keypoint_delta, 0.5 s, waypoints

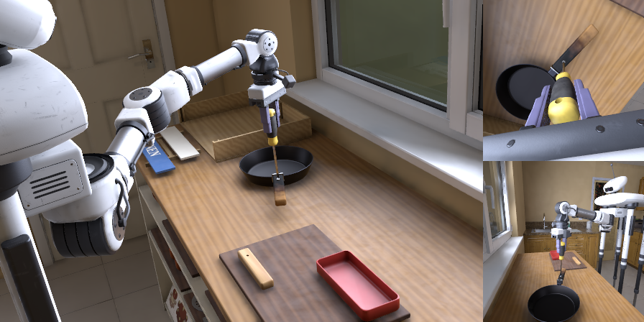R 15 534 1425, 2 100 0, -57 1 -82, 32. Base. Camera 760, -5 40 91, 99 12 0

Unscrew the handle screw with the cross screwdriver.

R500505500512500461485500537 B500500500
